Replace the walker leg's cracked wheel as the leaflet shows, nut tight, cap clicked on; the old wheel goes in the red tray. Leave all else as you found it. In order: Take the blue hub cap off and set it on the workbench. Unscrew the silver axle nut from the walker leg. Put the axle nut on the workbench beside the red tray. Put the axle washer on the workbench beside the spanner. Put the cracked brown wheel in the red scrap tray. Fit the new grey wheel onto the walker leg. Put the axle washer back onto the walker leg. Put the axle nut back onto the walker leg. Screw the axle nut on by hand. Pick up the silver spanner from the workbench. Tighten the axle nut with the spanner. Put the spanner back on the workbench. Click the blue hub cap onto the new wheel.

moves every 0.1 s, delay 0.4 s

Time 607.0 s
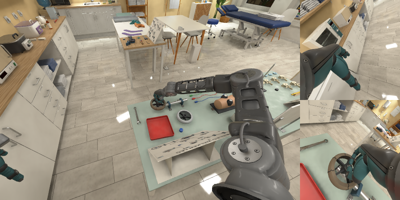C547 R513666407500600500435501576002t518533607i520557609m507545563r490542556e593572343 L396593276499600500586500449096t515512623i521394624m504394625r487393622e412580178 E440547

hold
hold
R501502500t500503498i500495497
R501502500500502500500t500501500i500499500
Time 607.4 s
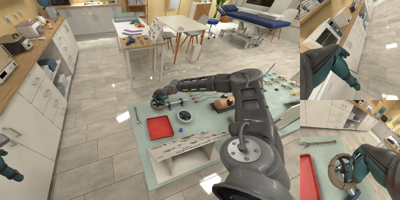C547 R513666407500600500422500562002t518533607i520557609m507545563r490543556e593572344 L396593276499600500586500449096t515512623i521394624m504394625r487393622e412580179 E440547

R501502500500509500500t500498500i500502500
R501502500499517500500t500495500i500504500
R501501500500522500500t500494502i500505500
R500500500500523500500t500497500
R500499501501524500500t500501499i499504499m500499504r500499504
R500500501501531499500i499502499m500498507r500497506
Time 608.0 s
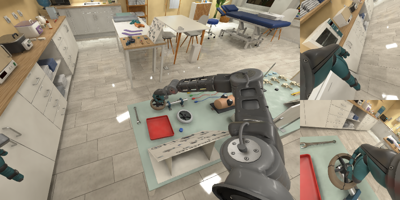C547 R513666407500600500427500568004t518532606i520558609m507545563r490543556e593572344 L396593276499600500586500449096t515512623i521394624m504394625r487393622e412580179 E440547

R500500500501541499500i499501499m500498507r500498508
R500499499501548500500t500501500i499500500m499500506
R500499499501553500500r500500504
R500500498500557499500m500501503e464521512
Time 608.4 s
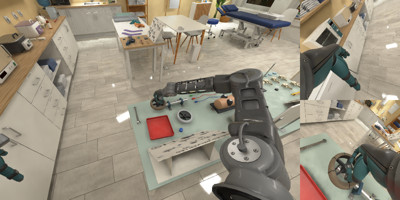C547 R513666407500600500454500589009t518529606i519563608m507544565r490542558e591573344 L396593276499600500586500449096t515512623i521394624m504394625r487393622e412580179 E440547

R499500498500558499500
R499498499500558499500
R500501498499558499500
R499500497499547499500t500501500i500495500
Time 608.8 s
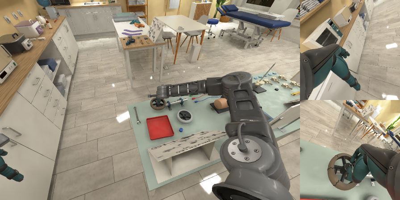C547 R514666407499600500523500597008t518530606i518564608m506543573r490540565e582581348 L396593276499600500586500449096t515512623i521394624m504394625r487393622e412580179 E440547

R499500497499526499500t499500500
Ri501495500
Ri501495500
Ri500495500
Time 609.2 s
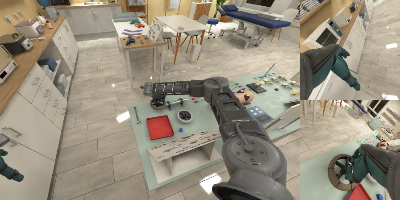C547 R513666406499600500587501549008t518530606i518564608m506544574r490540566e564589350 L396593276499600500586500449096t515512623i521394624m504394625r487393622e412580179 E440547

Ri500495500
Rt501502499i500498498
Rt501505499i501496497m500500498r500500498
Rt501507497i501494495m500500497r500500497
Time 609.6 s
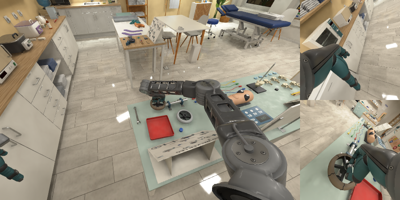C547 R513666406500600500593500536005t517530606i519557608m507544574r490540566e563590350 L396593276499600500586500449096t515512623i521394624m504394625r487393622e412580179 E440547

Rt501507497m500500497r500500497
R500501501500489500500t501507497i502490495m500500497r500500497
R500501502500468500500m500500497r500500497
R501501502500450500500t500506497i502490495m500500497r500500497
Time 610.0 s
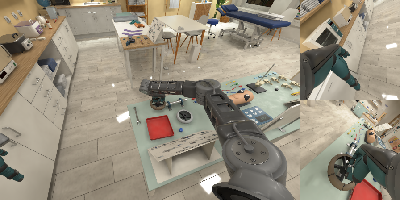C547 R513666406500600499593500536002t518532606i518556608m507544573r490540565e563590350 L396593276499600500586500449096t515512623i521394624m504394625r487393622e412580179 E440547

R501501502500443501500m500500497r500501497
R500502502500442501500
R500502502500442500500m500500497r500501498
R500502502499444500500
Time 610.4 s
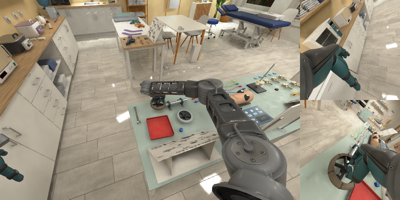C547 R513666406500600500579500562002t517533606i518557609m507544569r490540560e572586350 L396593276499600500586500449096t515512623i521394624m504394625r487393622e412580179 E440547

R500502502499449500500m500500497r500501498
R500502501499454501500
R500502501500462501500
R500502501500471501500m500501499r500501499
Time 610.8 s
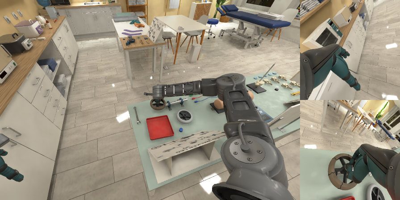C547 R513666407500600500507500600002t517533606i519557609m507544565r490541558e587577346 L396593276500600500586500449096t515512623i521394624m504394625r487393622e412580179 E440547

R500503500500476500500
R500503500500477500500
R500503500499478500500
R500502500500483500500t500503499i501496498
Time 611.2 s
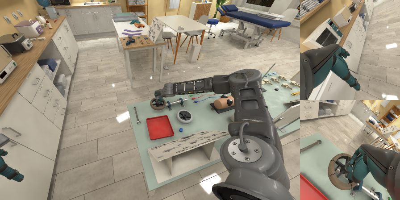C547 R513665407500600500449500586002t518533606i519557609m507544563r490542556e593572344 L396593276499600500586500449096t515512623i521394624m504394625r487393622e412580179 E440547

Rt500499500i500501500
Rt500497501i500502500
Rt499495501i499505500
Rt500495501
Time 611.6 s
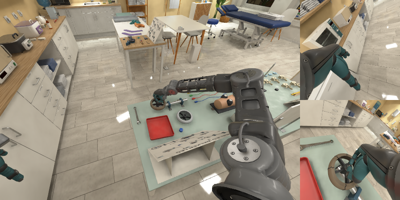C547 R513665407500600499425500566002t518533606i519557609m507545562r490543555e593572344 L396593276499600500586500449096t515512623i521394624m504394625r487393622e412580179 E440547

Rt500499499i499505499m500499502r500499502
Rt500502499m500499506r500498506
Rm500500507r500497507
R501500500500505500500m500500506r500498506
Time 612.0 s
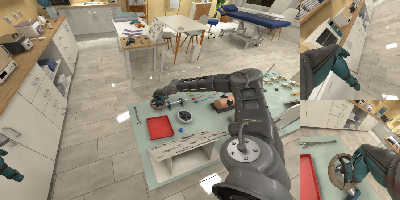C547 R513666407500600500422500563008t517529607i518560609m507545562r490543555e592572344 L396593276499600500586500449096t515512623i521394624m504394625r487393622e412580179 E440547

R501500500500514500500m500500506r500500505
R501500500500520500500i500499500r500500503
R500500500500522500500r500500502
R500500501500523500500
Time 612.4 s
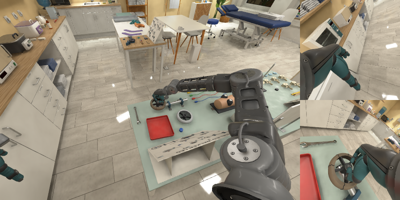C547 R513666407500600500422500563009t518530606i518564608m507544569r490540562e593572344 L396593276499600500586500449096t515512623i521394624m504394625r487393622e412580179 E440547

R500500500500528500500
R500500499501537500500
R500500499501545500500
R499499499501552499500
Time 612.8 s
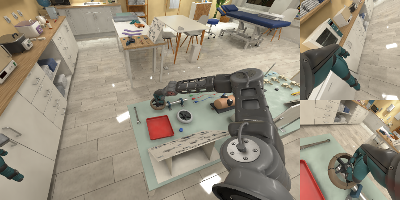C547 R513666407500600499443501582008t518530606i518563608m507544574r490540566e592572344 L396593276499600500586500449096t515512623i521394624m504394625r487393622e412580179 E440547

R500499499500556499500e467521512
R500500498500557499500
R499499499501558499500
R500501498500558499500
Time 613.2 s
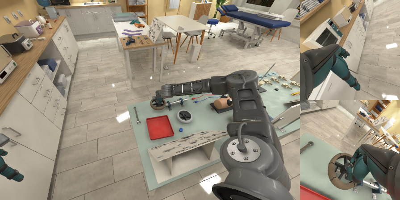C547 R514666407499600500495500600008t518530606i518563608m507544574r490540566e587578346 L396593276499600500586500449096t515512623i521394624m504394625r487393622e412580179 E440547

R499500497499554499500i501495500
R499500497499535499500
R499501498i500495500
Ri500495500
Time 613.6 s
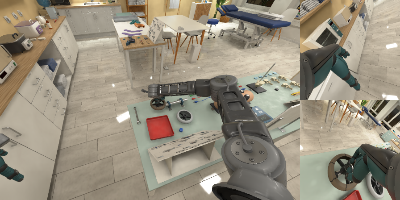C547 R514666407499600501571500571008t517530606i518563608m507544574r490540566e570587350 L396593276499600500586500449096t515512623i521394624m504394625r487393622e412580179 E440547

Ri500495500
Ri500499500
Rt500503499i500498498r500500499
Rt501506498i501496497m500500497r500500497
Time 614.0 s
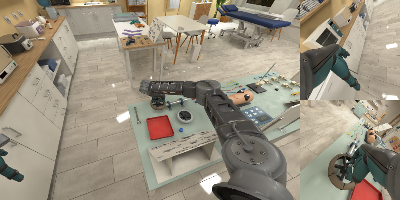C547 R513666406500600500593500536005t517530606i518558608m507544574r490540566e563590350 L396593276499600500586500449096t515512623i521394624m504394625r487393622e413580179 E440547

Rt501508497i502493496
Rm500500497r500500497
R500500501500496500500t500507497i501491496m500500497r500500497
R500501502500477500500m500500497
R500501502500456500500i501491495m500500497r500500497
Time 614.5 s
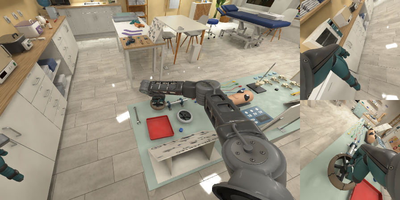C547 R513666406500600500593500537002t518533606i519557608m507544572r490540564e563590350 L396593276499600500586500449096t515512623i521394624m504394625r487393622e412580179 E440547

R501501502500445500500
R501501502499442500500m500500497r500501497
R500501502499442501500
R500502502499443501500m500500497
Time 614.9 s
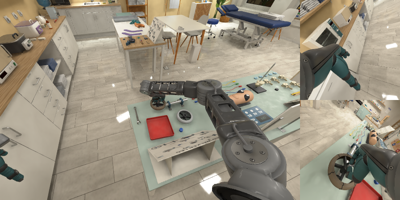C547 R513666406500600500583500556002t517533606i518557609m507544568r490540560e570587350 L396593276499600500586500449096t515512623i521394624m504394625r487393622e412580179 E440547

R500502502500447501500t502507496m500501498r500501499
R500502501500452500500
R500502501500459500500
R500502501499468501500r499501499
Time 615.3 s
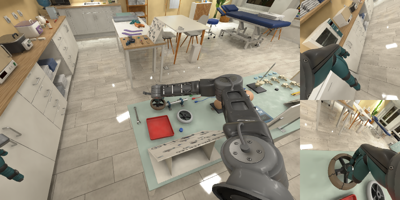C547 R513666407500600500515500599002t517533607i518557608m507544565r490541557e586578346 L396593276500600500586500449096t515512623i521394624m504394625r487393622e412580179 E440547

R500502500499474501500
R500502500500476500500
R500502500500477500500
R500502500500481500500t500504498i501494497
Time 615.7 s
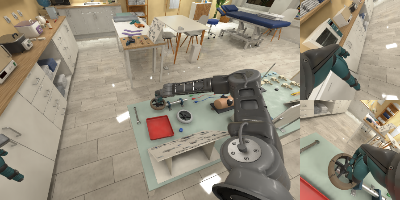C547 R513665407500600500452500588002t518533606i518557608m507545563r490542556e592572344 L396593276499600500586500449096t515512623i521394624m504394625r487393622e412580179 E440547

R500502500500489501500t500501500i500499500
Rt500498500i500502500
Rt500496501i500504500
Rt500495500i500505500
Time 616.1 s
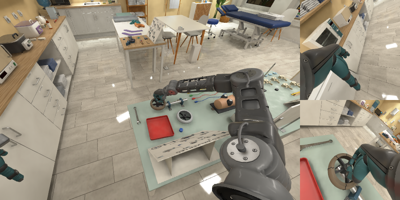C547 R513665407500600500426500567002t518533606i518557608m507545563r489543556e593572344 L396593276499600500586500449096t515512623i521394624m504394625r487393622e412580179 E440547

hold
Rt499501500i499503500m500499505r501498504
Rt499502500m500498507r501499505
R500500500500504499500m500499507r500499505
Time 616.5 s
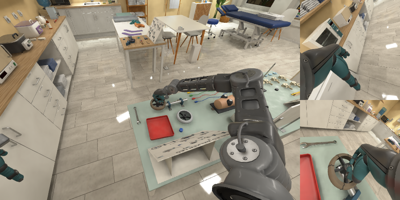C547 R513666407500600500422500562007t518530607i518560608m507545563r489543556e592572344 L396593276499600500586500449096t515512623i521394624m504394625r487393622e412580179 E440547

R501500500500512499500i500500499m499500506r500499506
R500500500500519500500r500499505
R501500500500522500500
R500500500500523500500r500500502
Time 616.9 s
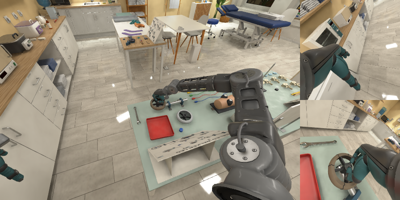C547 R513666407500600500422500563008t517530607i518563608m507543569r490541560e592572344 L396593276499600500586500449096t515512623i521394624m504394625r487393622e412580179 E440547

R500499500501526500500m500500501
R500499500501535500500
R500499500501544500500
R499500499501551499500
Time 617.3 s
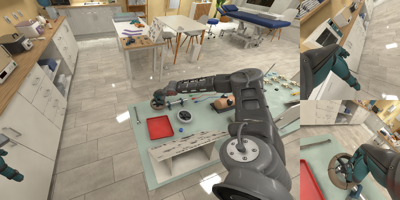C547 R513666407500600499441501581008t517530607i518564608m506543573r490540565e592572344 L396593276499600500586500449096t515512623i521394624m504394625r487393622e412580179 E440547

R500500499500555499500e469520512
R500500498500557499500
R499498499501559499500
R500501497500559499500
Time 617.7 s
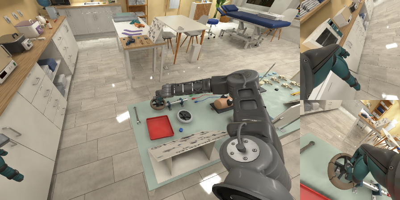C547 R513666407499600500491500600008t517530607i518564608m506543574r490540566e587577346 L396593276499600500586500449096t515512623i521394624m504394625r487393622e412580179 E440547

R500501497499556499500i500497500
R499501498499539499500i500495500
R499501498499517499500
Ri500495500
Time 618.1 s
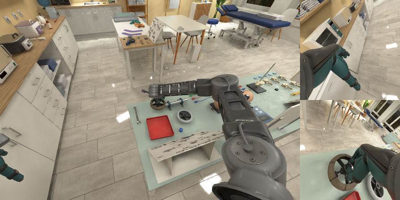C547 R513665407499600501568500574008t517530607i518564608m506543574r490540566e571586350 L396593276499600500586500449096t515512623i521394624m504394625r487393622e412580179 E440547

Ri500495500
Ri501495500
Ri500499500
R499500500t500503499i500498498m500501500r500500499
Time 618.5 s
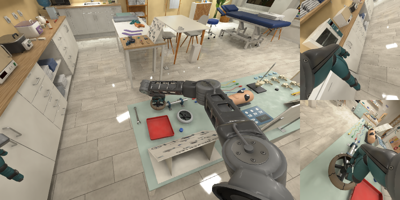C547 R513666406500600500593500536006t517530607i518560608m506543574r490540566e563590350 L396593276499600500586500449096t515512623i521394624m504394625r487393622e413580179 E440547

Rt501506498i501495497m500500497r500500497
Rt501508497i502493496
R500500500500499500500m500500497r500500497
R500500501500482500500t501507497i501491496m500500497r500500497
